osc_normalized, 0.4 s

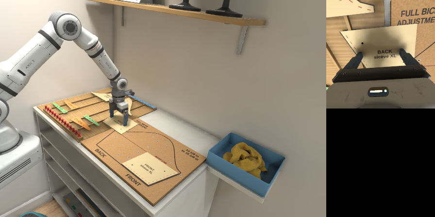R 558 -226 32, 1 1 -100, -34 -94 -1, 110. Base. Camera -355 -787 665, 85 28 -45, 36 -93 10

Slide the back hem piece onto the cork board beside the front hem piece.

[-0.065, -0.173, -0.002, 0.000, 0.000, 0.000, -1.00, 0.000, 0.000, 0.000]
